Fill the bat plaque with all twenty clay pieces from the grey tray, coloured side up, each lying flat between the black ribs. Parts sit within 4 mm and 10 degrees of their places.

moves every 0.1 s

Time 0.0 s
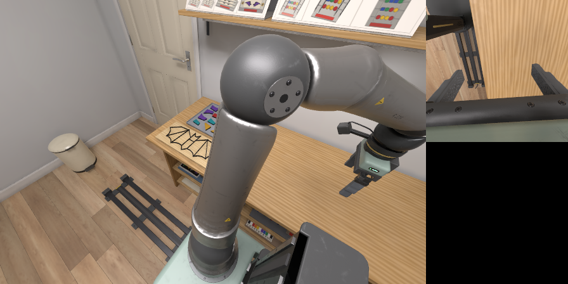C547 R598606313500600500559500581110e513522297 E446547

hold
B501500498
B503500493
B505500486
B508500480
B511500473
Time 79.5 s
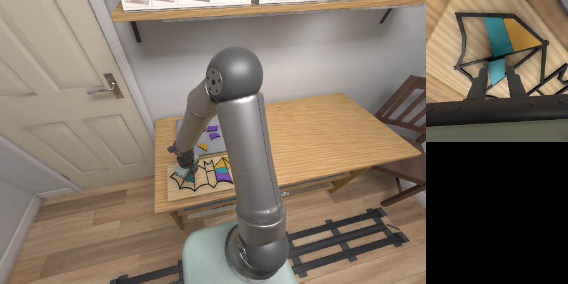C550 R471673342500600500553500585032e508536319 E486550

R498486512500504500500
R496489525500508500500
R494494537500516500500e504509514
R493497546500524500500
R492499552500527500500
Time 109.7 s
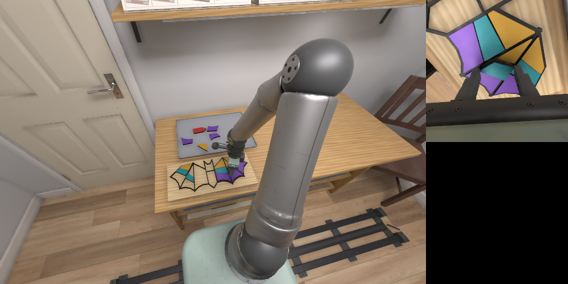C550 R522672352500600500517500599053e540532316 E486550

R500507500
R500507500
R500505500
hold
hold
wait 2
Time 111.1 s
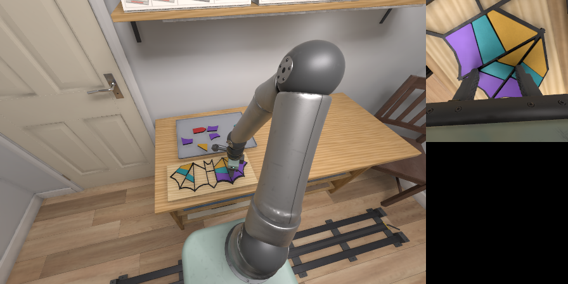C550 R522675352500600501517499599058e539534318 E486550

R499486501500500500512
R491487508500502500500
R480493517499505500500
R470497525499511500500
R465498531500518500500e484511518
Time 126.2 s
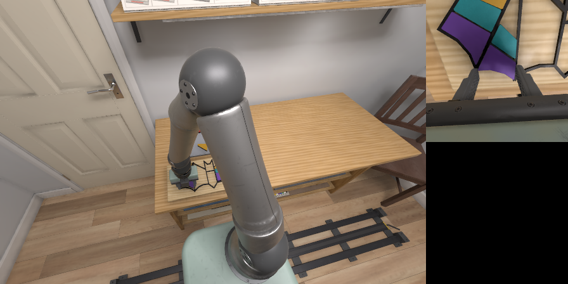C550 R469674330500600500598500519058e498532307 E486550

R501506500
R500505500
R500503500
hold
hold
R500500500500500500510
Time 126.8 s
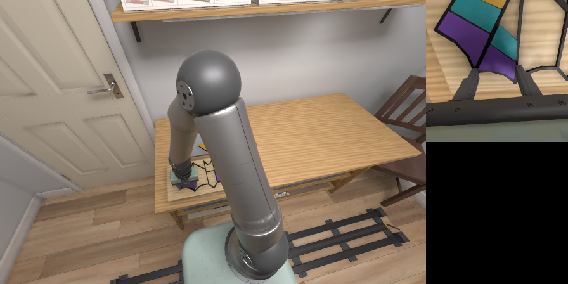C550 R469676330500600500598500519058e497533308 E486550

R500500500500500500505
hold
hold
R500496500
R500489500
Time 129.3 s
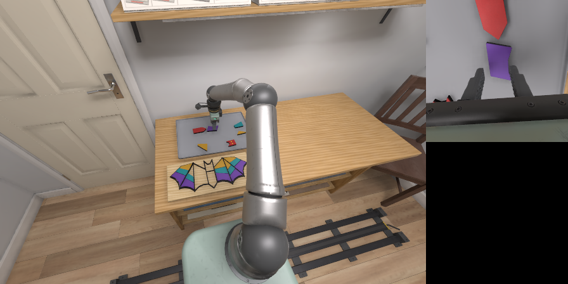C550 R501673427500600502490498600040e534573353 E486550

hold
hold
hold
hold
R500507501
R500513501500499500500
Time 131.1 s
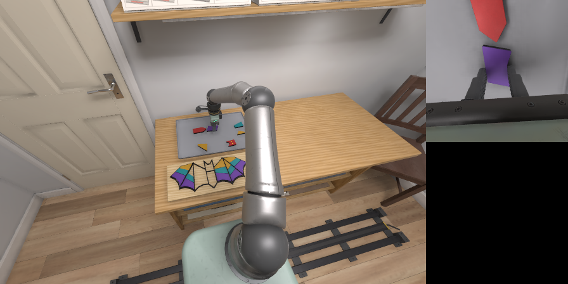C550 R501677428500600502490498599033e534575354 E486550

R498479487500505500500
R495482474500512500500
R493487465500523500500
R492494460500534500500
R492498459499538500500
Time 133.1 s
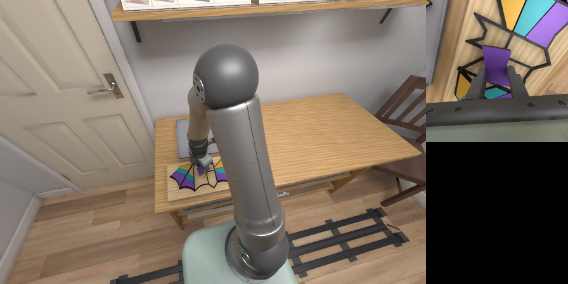C550 R484669348501600499560498420033e502531308 E486550

R494505467499519500500
R495508477500508500500
R497506488500503500500
hold
hold
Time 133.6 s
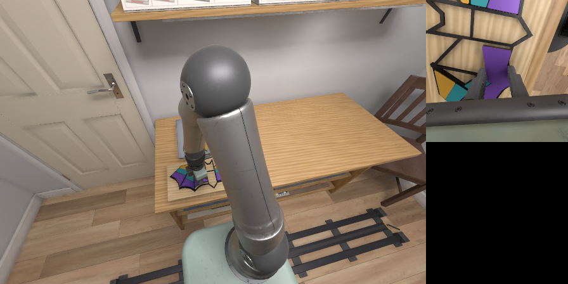C550 R482671337501600498544498410033e499531304 E486550

hold
hold
R500502500
R500505500
R500507500
R500507500
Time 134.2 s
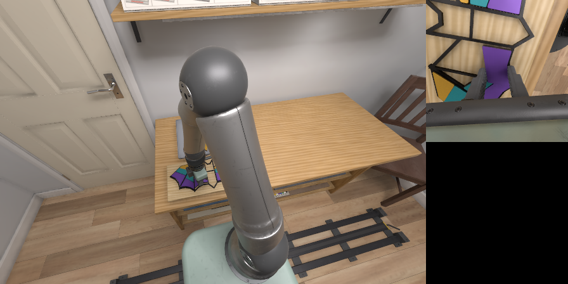C550 R482673337501600498544498410033e498532306 E486550

R500506500
R500505500
hold
hold
hold
R500500500500500500510
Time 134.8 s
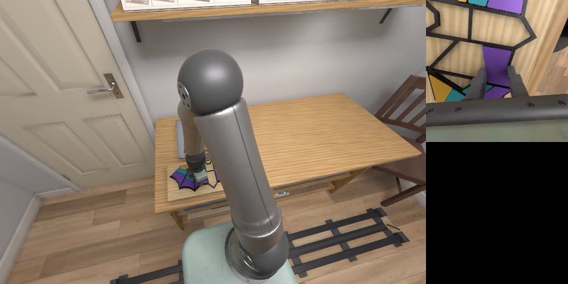C550 R482675337501600498545498410033e497533308 E486550

R500500500500500500505
hold
hold
R500496500
R500489500
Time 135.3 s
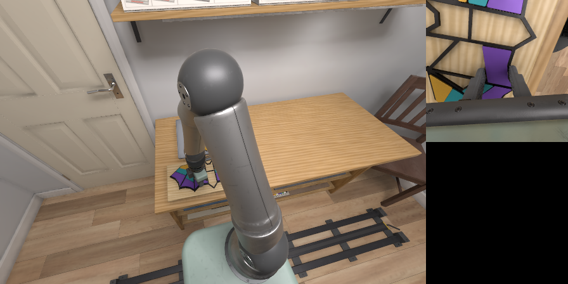C550 R482675337501600498545498410038e498532307 E486550

R504486506500499500525
R511488517500498500500
R518492529500494500500
R524495539500488500500
R527498546500482500500
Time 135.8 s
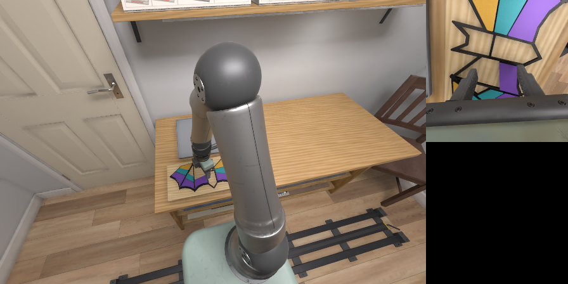C550 R490669349501600498553498416063e505531309 E486550

R529500549501478500500
R530500550501477500500e526511528
R531500550500477500500e527512528
R531500550500477501500
R529500550501476501500
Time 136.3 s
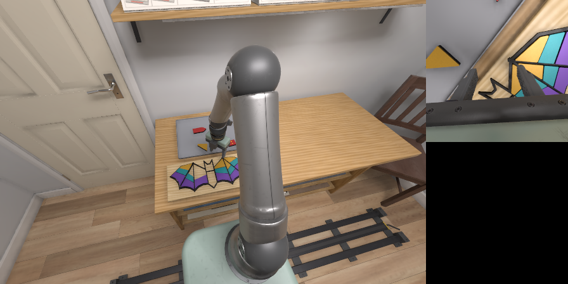C550 R506669376501600499584498446063e518538324 E486550

R530500550501476500500
R530500550501477500500
R530501550501477501500
R530500549500476501500
R530500549500476500500
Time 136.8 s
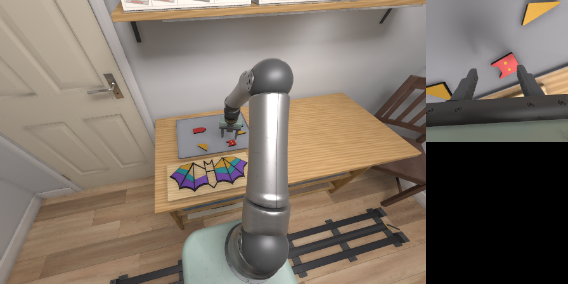C550 R522669401500600500599500484063e532550338 E486550

R530500550501477500500
R529502548501480500500
R527503544501484500500
R521506536501489500500
R515511525
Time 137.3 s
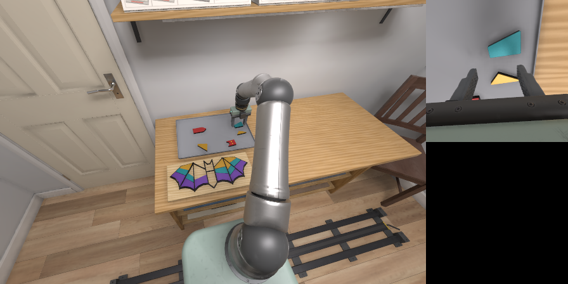C550 R538670428500600500597500523063e542567349 E486550

R508511514500499500500
R503505505
R500501501
R500499500501500500500
R500500500
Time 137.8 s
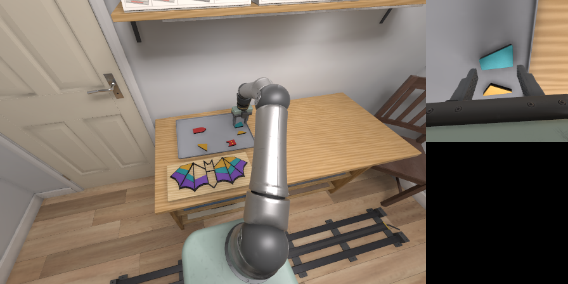C550 R541673432500600500597500524063e543572352 E486550

hold
hold
R500507501
R500513502
R499512501500499500500
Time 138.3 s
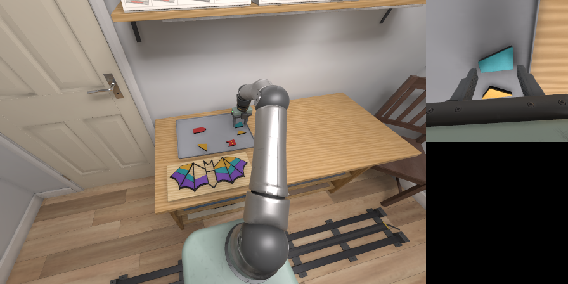C550 R541676432500600500597500524063e543574352 E486550

R499507500
hold
hold
R500500500500500500460
R500500500500500500460
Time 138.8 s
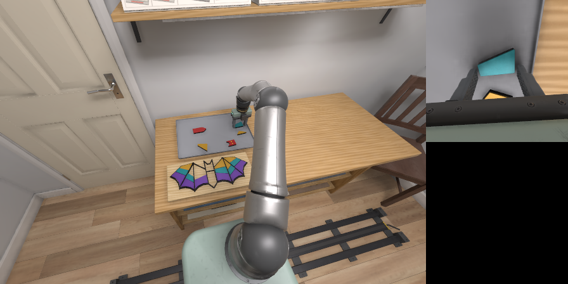C550 R540678432500600500597500525058e543575353 E486550

R500500500500500500460
R500500500500500500490
R500500500500500500490
R500500500500500500490
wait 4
R500491500
R499483498
R493480489500496500500
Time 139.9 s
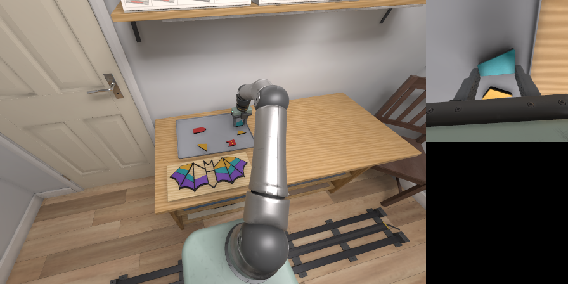C550 R540674432500600500597500525056e543573352 E486550

R486482479500489500500
R480487470500478500500
R476494466499468500500
R476498466499463500500
R477499467500461500500
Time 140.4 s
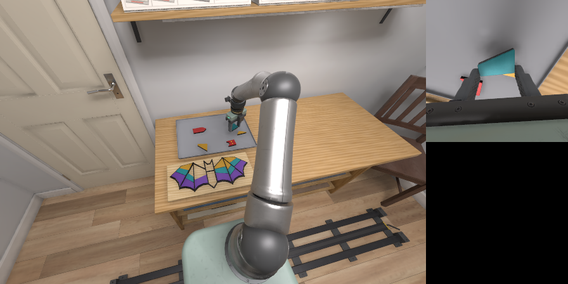C550 R529669416500600500575500566056e542558343 E486550

R477500467500461500500e507484486
R477500467500461500500
R478500468499461500500
R478500468499461500500
R478500468500462500500
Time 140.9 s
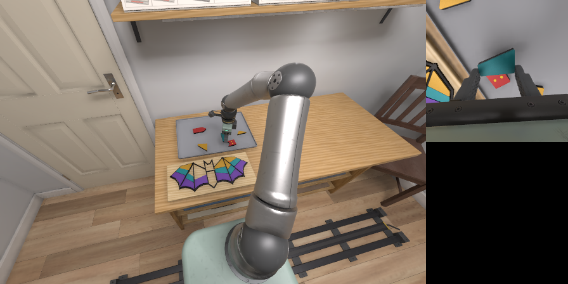C550 R517669398500600500509500600056e545550336 E486550

R478500467500462500500
R477500467499461500500
R477500468499461500500
R478499468500462501500
R478500467500462501500
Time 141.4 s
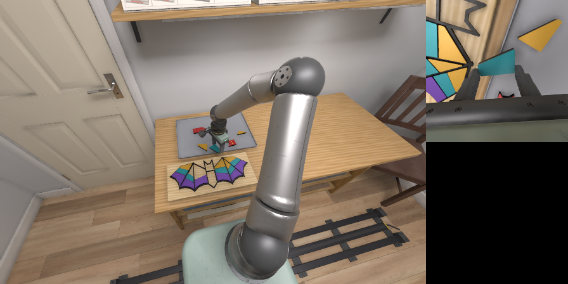C550 R504669380500600500439500579056e545545331 E486550

R478500467500461500500
R477500468500461500500
R477500468499462500500
R477500467499463500500e499500501
R476501465500466500500
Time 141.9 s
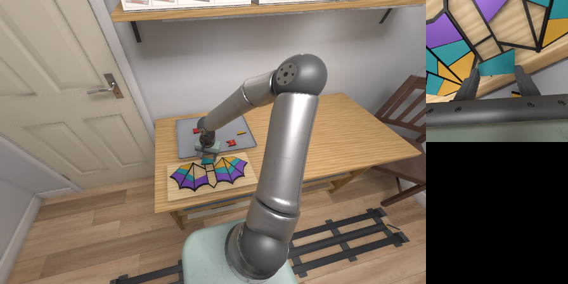C550 R491669362500600500401500517056e543543330 E486550

R477503465500472500500
R481506472499483500500
R487508481499493500500
R494506490
R498502497500499500500
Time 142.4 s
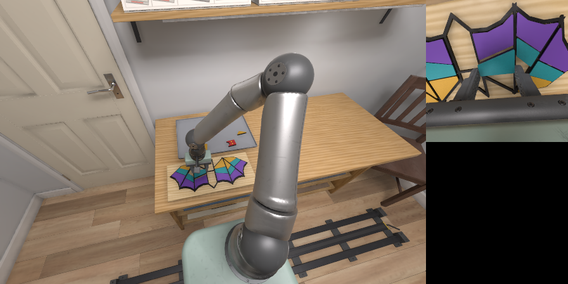C550 R483672349500600500401500488056e537543331 E486550

hold
hold
hold
R500502500
R500505500
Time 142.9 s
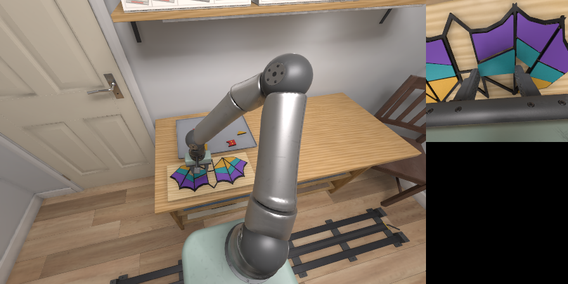C550 R482672349500600500401500487056e537544331 E486550

R500507500
R500507500
R500506500
R500504499
R500502499
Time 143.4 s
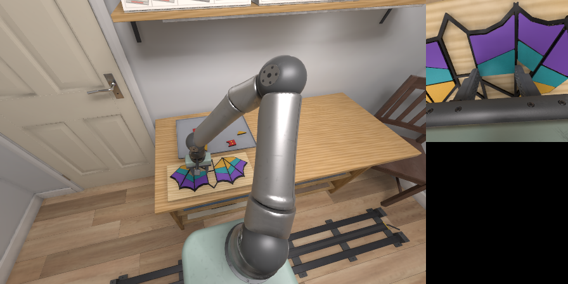C550 R482675349500600500401500487056e536545333 E486550

hold
hold
R500500500500500501510
R500500500500500501505
hold
hold
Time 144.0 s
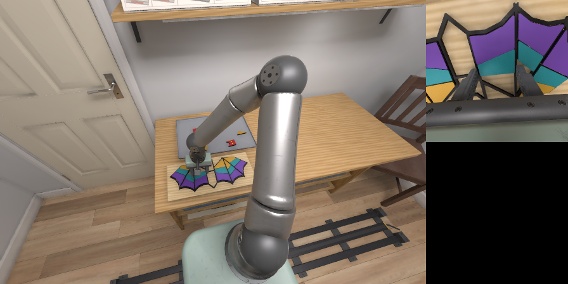C550 R482676349500600500401500487061e536545333 E486550

R500497500
R500490500
R501486507
R501487519500501500500
R501491532500502500500
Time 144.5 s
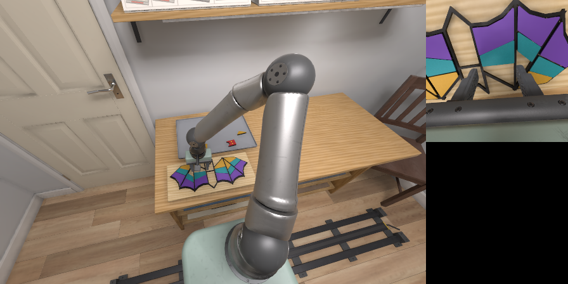C550 R483670353500600500401500488061e539544331 E486550

R501496543500503499500
R502499551500504500500
R502500555500504500500
R502501553501504500500
R500503549501503500500
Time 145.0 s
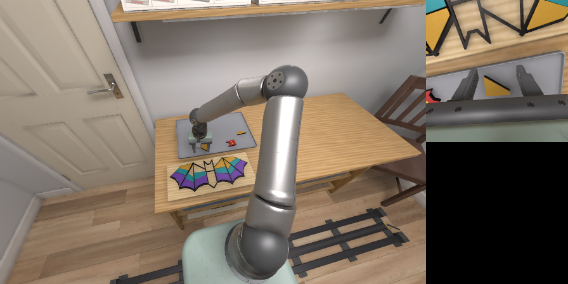C550 R484669377500600499400500494061e542554340 E486550

R501506540501503500500
R501511528e500520514
R500510515
hold
hold
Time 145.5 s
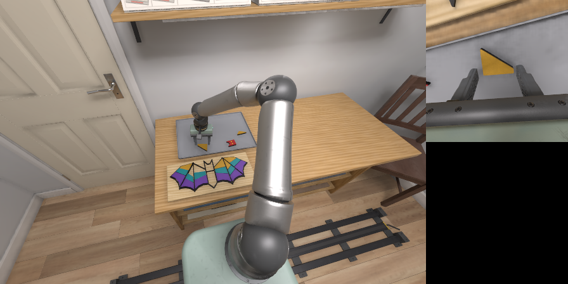C550 R484673393500600500400500497061e542563347 E486550

R500500500500500500500
hold
hold
hold
R499506499
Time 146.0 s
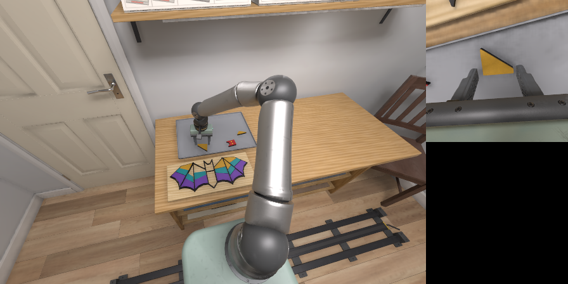C550 R484674393500600500400500497061e542563347 E486550

R499513499
R499512499
R500507500
R500503500
hold
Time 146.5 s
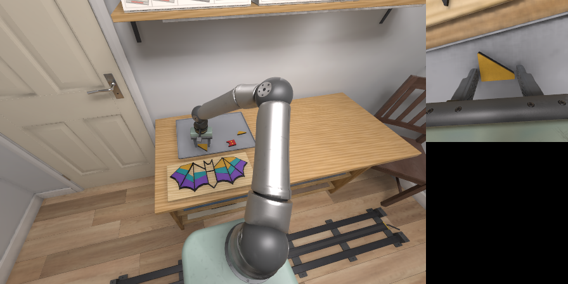C550 R484678393500600500400500497061e541565348 E486550

hold
R500500500500500500460
R500500500500500500460
R500500500500500500460
R500500500500500500490
R500500500500500500490
R500500500500500500490
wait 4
R500491500
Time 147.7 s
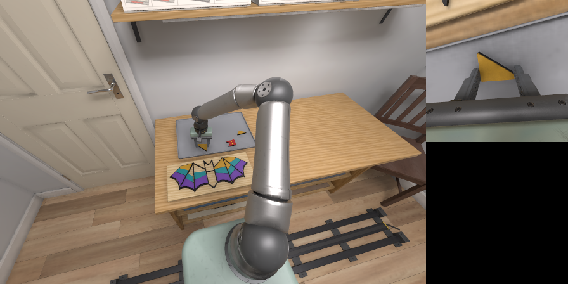C550 R484678393500600500400500497054e541565348 E486550

R500483499500502500500
R500481492500513500500
R500485485500525500500
R499490483500532500500
R498494484499536500500
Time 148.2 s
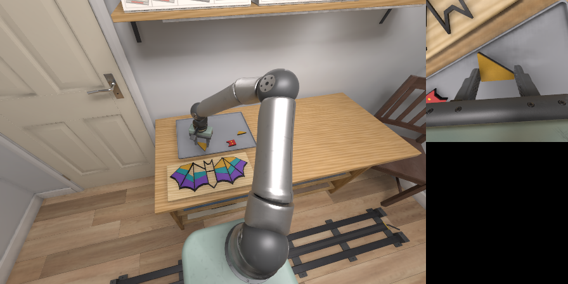C550 R484670388500600501404500530054e539556342 E486550

R499497485499538500500
R500498485500538500500
R499499485500538500500
R499499485500538500500
R499499485500538500500
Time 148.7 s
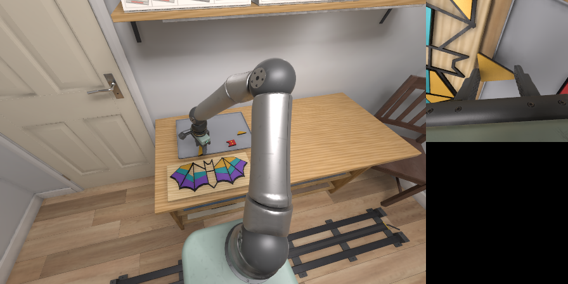C550 R483669380500600500443500582054e531547335 E486550

R500500484499538500500
R500500484499538499500
R499500485500538499500
R499500484500538500500
R499500484500538500500e489492488
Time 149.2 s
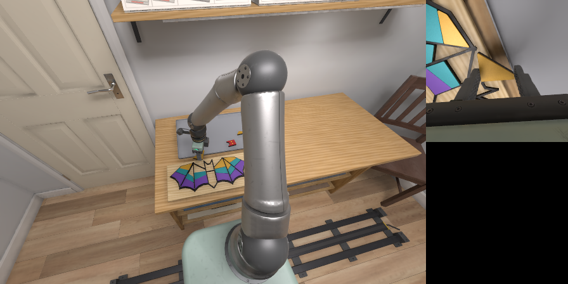C550 R483669371500600500520500598054e522541328 E486550

R499500485500538500500e489492488
R499500485500538500500
R499500485500538500500
R499501485500538500500
R499501484499538500500
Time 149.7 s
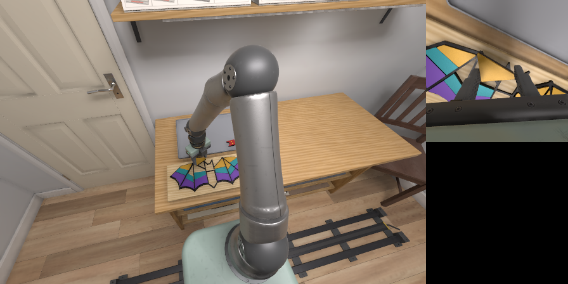C550 R482669362500600500580500559054e515536321 E486550

R499502484500537500500
R500505483500529500500
R500507483500520500500
R500505490500510500500
R499502497500503500500
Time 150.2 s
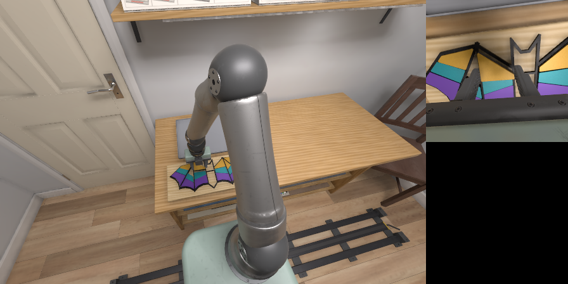C550 R482671354500600500599500516054e509535317 E486550

R500500500
hold
hold
hold
R500502500
R500504499
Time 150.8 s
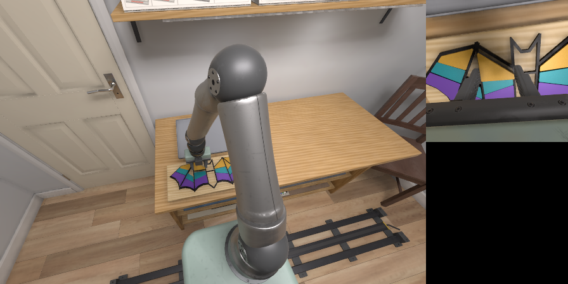C550 R482672354500600500599500516054e508535317 E486550

R500507499
R500508500
R500507501
R500504501
hold
